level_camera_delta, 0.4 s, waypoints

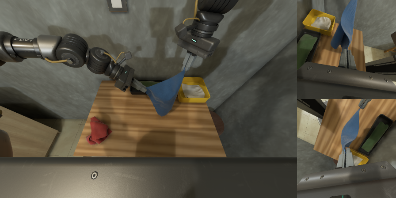R 145 258 324, -11 99 -9, -64 0 77, 2. L -22 355 305, 79 60 -14, -8 -13 -99, 2. Base. Head 0 55. Camera 602, 0 82 57, 100 0 0

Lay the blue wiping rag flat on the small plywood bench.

R655542499484550483499 L611475514494505545498 B500500500
